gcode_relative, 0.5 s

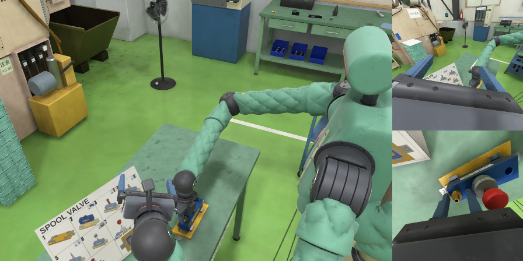R 570 179 78, 0 1 -100, -22 -97 0, 39. L 533 457 567, 59 -78 -19, -80 -54 -27, 110. Base. Camera 174 921 1169, 34 -72 -60, -90 -43 1

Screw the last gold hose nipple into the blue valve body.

T1 G91 G1 X1.9 Y-3.6 Z75.6 A0.0 B0.0 C1.9 S38.9
T2 G91 G1 X0.1 Y0.3 Z-0.1
